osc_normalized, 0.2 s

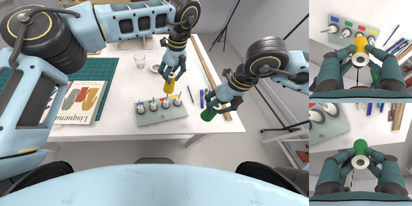R 334 -248 196, 0 0 -100, -9 -100 0, 19, tips 19 -17 130, 19 17 130, -19 17 130, -19 -18 130. L 463 -73 237, 0 1 -100, 49 -87 -1, 17, tips 19 17 130, 19 -16 130, -19 -19 130, -19 17 131. Base. Head 0 57. Camera 124 -3 558, 54 0 -84, 0 -100 0

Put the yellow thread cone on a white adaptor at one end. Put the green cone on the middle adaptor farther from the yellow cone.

[0.000, 0.000, 0.000, 0.000, 0.000, 0.000, 0.93, 0.000, 0.000, 0.000, 0.000, 0.000, 0.000, 0.000, 0.000, 0.000, 0.000, 0.000, 0.000, 0.000, 0.000, 0.000, 0.000, 0.000, 0.000, 0.96, 0.000, 0.000, 0.000, 0.000, 0.000, 0.000, 0.000, 0.000, 0.000, 0.000, 0.000, 0.000, 0.042, -0.172, 0.015, 0.000, 0.000]
